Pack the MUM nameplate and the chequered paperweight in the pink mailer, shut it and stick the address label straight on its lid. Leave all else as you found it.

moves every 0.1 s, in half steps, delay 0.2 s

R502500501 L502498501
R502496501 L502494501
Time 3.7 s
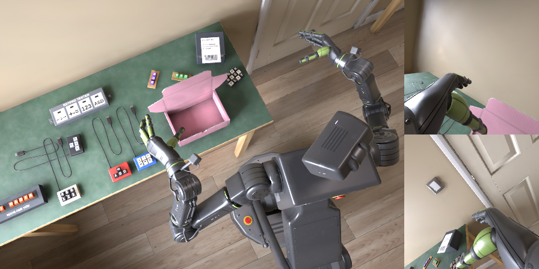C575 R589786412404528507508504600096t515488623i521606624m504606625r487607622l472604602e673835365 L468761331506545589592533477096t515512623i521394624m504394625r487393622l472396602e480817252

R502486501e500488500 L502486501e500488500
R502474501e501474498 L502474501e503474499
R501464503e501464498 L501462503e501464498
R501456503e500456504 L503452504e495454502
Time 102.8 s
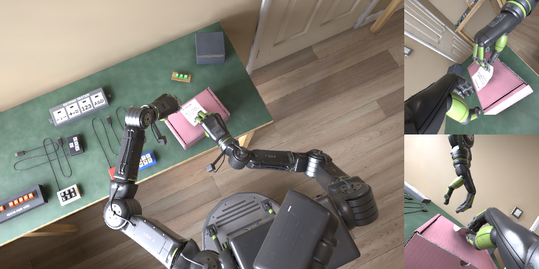C575 R495810350458571557458429557000t515543623i524553624m506554624r490543556l478542551e601809306 L468803354492598515419502441033t515477624i521429625m504429625r487428621l473426610e439763263

L572514549
L565524541
L545534521
R500498500 L524538505
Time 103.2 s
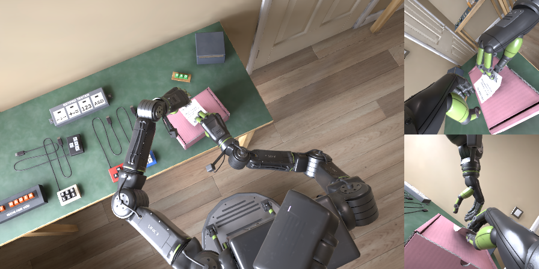C575 R495810350458571557458429557000t515543623i524553624m506554624r490543556l478542551e601809306 L482807365492599515419502442033t515477624i521429625m504429625r487428621l473426610e447764273

R496498505 L509534500
R495498506 L503524499
hold
hold
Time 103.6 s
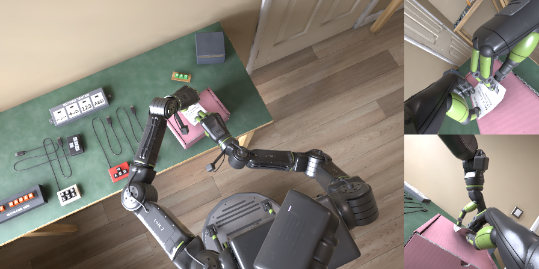C575 R494810350458571557458429557000t515543623i524553624m506554624r490543556l478542551e600808306 L485813366492598515419503441034t515478624i521429625m504429625r487428621l473426610e450768274

hold
L499510497
R500500500 L499510497500500500500t500499501i500499501
Rt500504499i499497499m500498499
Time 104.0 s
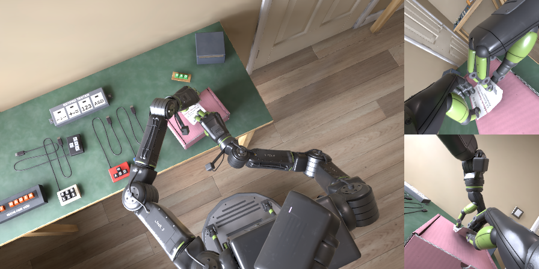C575 R494810351458571557458429557000t515543623i524553624m506554624r490543556l478542551e600808306 L486814366492598515419502441034t515478624i521430625m504429625r487428621l473426610e450768274

Rt501500500i500499500m500499500
Rt500498500i500502500m500502500 Li500498500
Rt500496500i500504500m500504500
Rt500488500i500511500m500511500r500499502l500499501 Lt501500500
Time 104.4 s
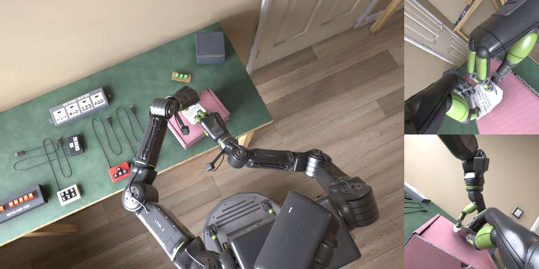C575 R494810351458571557458429557000t515542624i524554625m506555625r490543556l478542551e600808306 L485813366491598516419502441034t515478625i521430626m504429625r487428621l473426610e450768274

Rt500484501i500511501m500511501r500500504l501498505
Rt501484500r500499504l500499503
Rt501488500i500504500r501497504l501498505
Ri500502500r500498504l501499504
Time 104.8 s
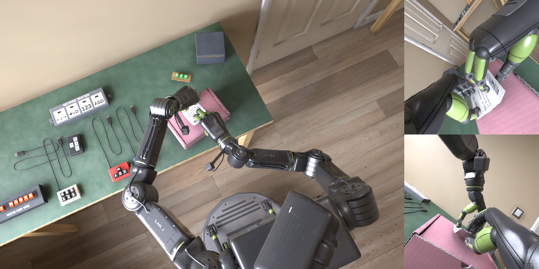C575 R494811351458571557458429557024t515527624i524565625m506566625r490543560l478540554e600808306 L485813366491598515419502441034t515478625i521428625m504429625r487428621l473426610e450768274

Rr500499505l501499504
Rt500499500 Lt500499500
Rt500505501
Rt500506501r500500501l500500501
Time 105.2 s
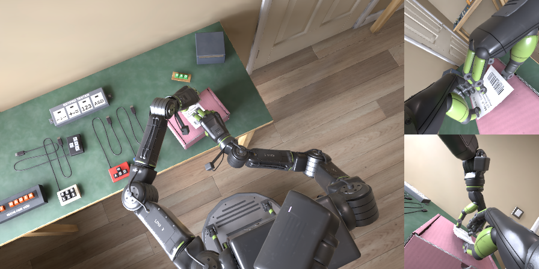C575 R494810351458571557458429557032t515520624i524567625m506567625r490540564l479539559e600808306 L485813366491598516419502441034t515478625i521428625m504429625r487428621l473426610e450768274

hold
hold
hold
hold
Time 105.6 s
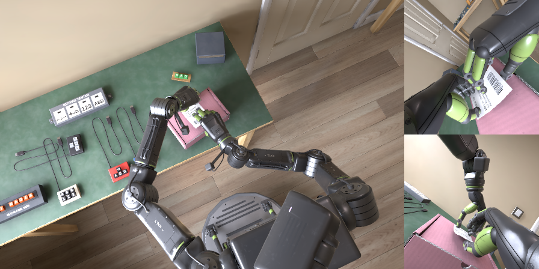C575 R494810351458571557458429557027t515526625i524567625m506567625r490540566l478539560e600808306 L485813366491598516419502441034t515478624i521428625m504429625r487428621l473426610e450768274

R500498500 Li500501500
hold
R500500500
hold
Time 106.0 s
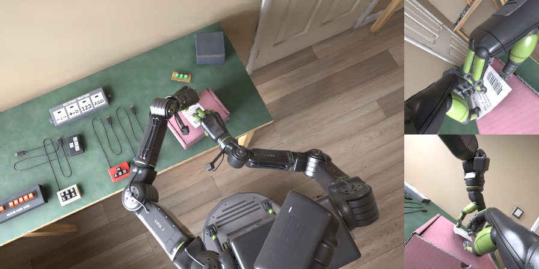C575 R494810351458571557458429557026t516526625i524567625m506567625r490540566l478539560e600808306 L485813366491598516419502441034t515478624i521428625m504429625r487428621l473426610e450768274

hold
R510496487t499495500i500506500m500506500e508500502 Lt500499500
R518494475e515502496
R522496473t500495500e518506491
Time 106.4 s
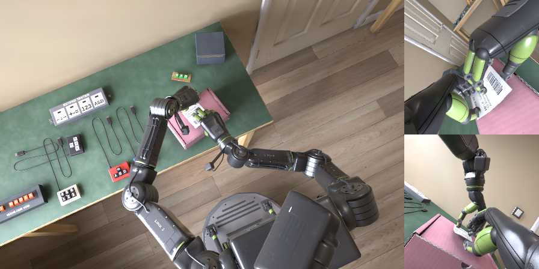C575 R494810350458571557458429557028t515525625i524568625m506568625r490540566l478539560e601808306 L485813366491598516419502441034t515478624i521428625m504429625r487428621l473426610e450768274

R526496473e521506488
R541496475e536504488
R556496484e553500492
R564506510500502500500e562494500
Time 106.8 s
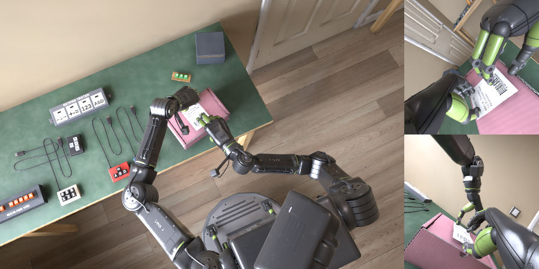C575 R501810344458571557458429557038t515520625i524573625m506573625r490540566l478539560e607810304 L485813366491598516419502441034t515478624i521428625m504429625r487428621l473426610e450768274

R565516535e567486507 Li500501500
R563522545e565482508
R555526543e556482504
R532530531500502500500e531490499
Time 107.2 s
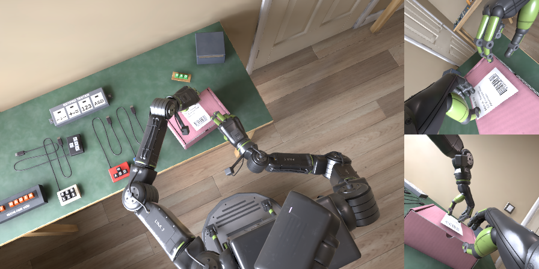C575 R515813349458571557459429557038t515520625i524573625m506573625r490540566l478539560e621807304 L486813366491598516419502441034t515478624i521429625m504429625r487428621l473426610e450768274

R508534517
R495534511 L500508496t500498500i501501500
R493530510 L500504496
R496516505
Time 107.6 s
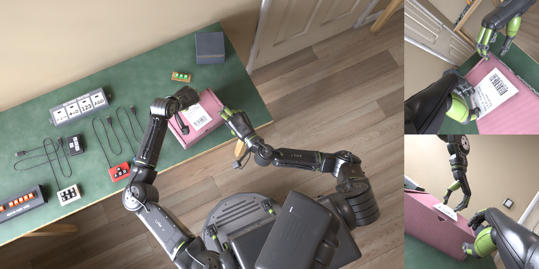C575 R518820354459571557459429558038t515520625i524573625m506573625r490540566l478539560e624807303 L486813366491598516419502441034t515478624i521429625m504429625r487428621l473426610e450768274

hold
Rm501498500 Lt501498500
hold
L502504496i500499500
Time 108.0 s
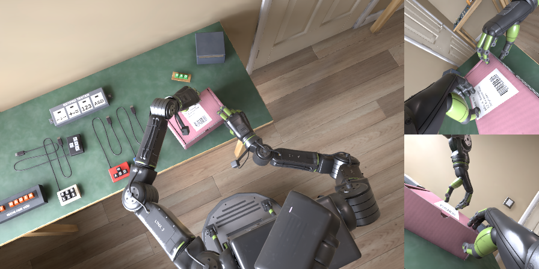C575 R518821355458570558459429557039t515520625i524574625m506575625r490540566l478539560e624807303 L486813366491598516419502441034t514478625i522430625m504429625r487428621l473426610e450768274

L512504484
Ri499499500m500497500 L523506471
L525506465t502499500e483502481
L526506464t503500500
Rm500496500 L527506462i500499500
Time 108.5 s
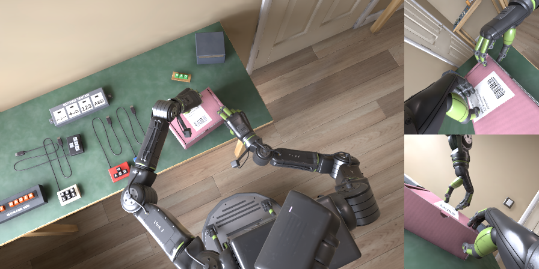C575 R518821355458570558460429557039t515520625i524574625m506575625r490540566l478539560e624807303 L489814362491598516419502441032t513476624i521429625m504429625r487428621l473426610e447768271

L527506462t503501500
L526506464t503501500
Rm500495500 L526504464
L526504464t503501500
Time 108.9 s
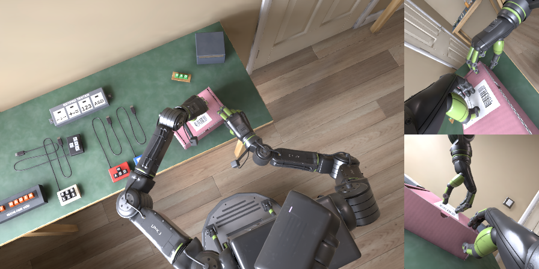C575 R518821355458570558460429557039t515520625i523573625m506575625r490540566l478539560e624807303 L494814355491598516419502441032t514476624i521429625m504429625r487428621l473426610e444769267

L522504466t503502500
L515504478
Rm500495500
Ri501499501 Lt502501501
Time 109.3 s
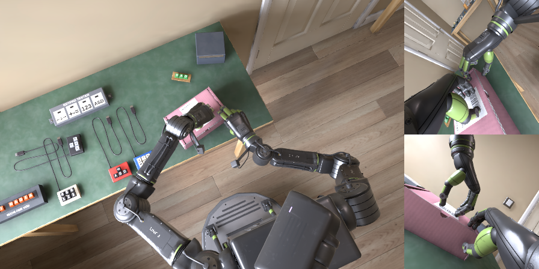C575 R518821355458570558460428557039t515520625i523573625m506574626r490540566l478539560e624807303 L499814348491598516419502441034t515477624i521429625m504429625r487428621l473426610e443770264

Lt501501501
R501506498t500495500i501505500m501500500 L499500497t501498500i500501500m500501500
R506494492t500489500i500513500m501508500 L499482497t501502500i500498500m500497500r500497500l500497500
R514478484i500514499m501510500 L495458496t500509500i500492500m500491500r500491500l500493500
R523456489i499507499m500509499 L477442483t499513500i500488500m500488500r500488500l500491500
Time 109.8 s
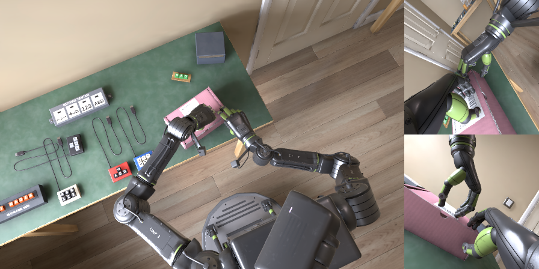C575 R518821355459571558459429558047t515515625i524578626m507576626r490540566l478539560e624807303 L499813348492598515419502441033t516477624i521429625m504428625r487427621l473425610e443770265

R537444497i500501499m499504499e534474521 L459442470t499511500i500490500m500490500
R545440508i500498500e543464527 L442448459m500495500l500495500
R549442519e547460527 L432456457l500496500
R548442525 L428460455
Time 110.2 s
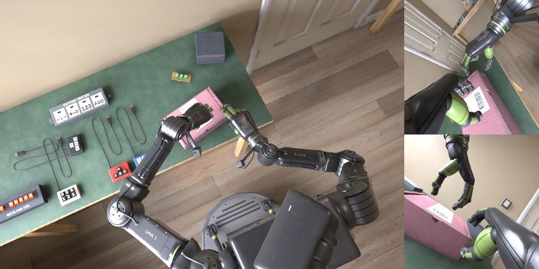C575 R524812354459571557459429558061t515509625i524585625m507585625r490540566l478539560e632802306 L493803344491598516419502441057t515489624i521417625m504417625r487416621l473416610e436764258

R546446524 L432462457
R538456518 L446468464
R528468511 L462476473
R515482505 L480486486
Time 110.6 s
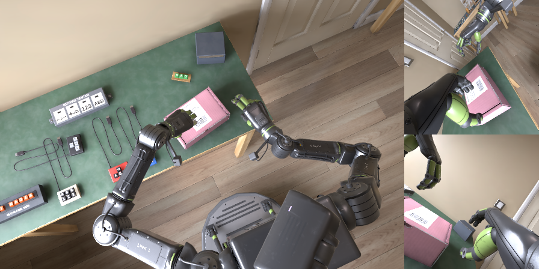C575 R535800360459571557459430558061t515509625i524584625m506585625r490540566l478539560e641793311 L476794334492598516419502441060t515491624i521416625m504416625r487416621l473413610e430759246

hold
hold
hold
hold
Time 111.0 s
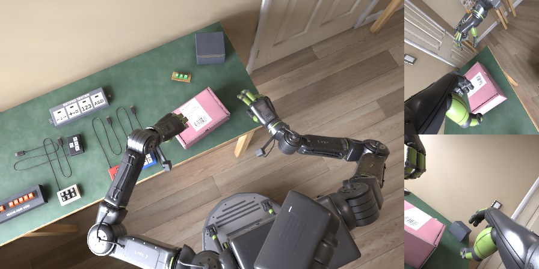C575 R537797361459571557459430558061t515509625i524584625m506585625r490540566l478539560e643792311 L473792332492598515419502441060t515491624i521416625m504416625r487416621l473413610e429759244

hold
hold
R502498496
hold
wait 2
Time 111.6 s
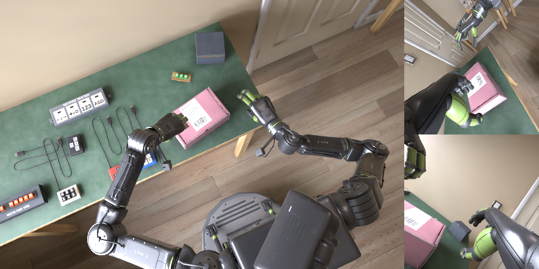C575 R537797360459571557459430558061t515509625i524584625m506585625r490540566l478539560e643792311 L474792332491598515419502441060t515491624i521416625m504416625r487416621l473413610e429759244

hold
hold
hold
hold
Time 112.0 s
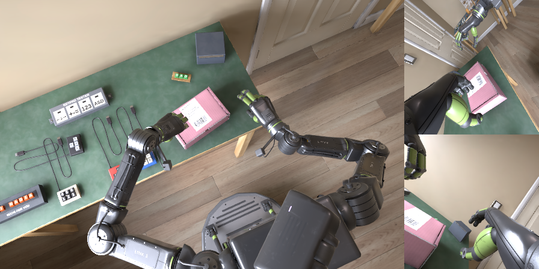C575 R537797360459571557459430558061t515509625i524584625m506585625r490540566l478539560e643792311 L474792332491598515419502441060t515491624i521416625m504416625r487416621l473413610e429759244

hold
hold
hold
hold
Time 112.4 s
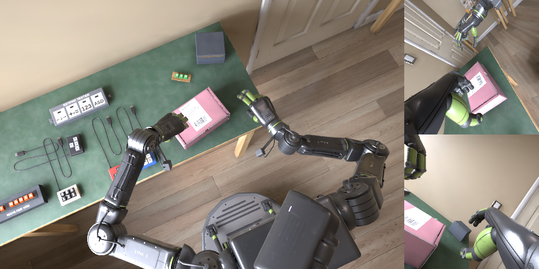C575 R537798360459571557459430558061t515509625i524584625m506585625r490540566l478539560e643792311 L474792332491598515419502441060t515491624i521416625m504416625r487416621l473413610e429759244

done
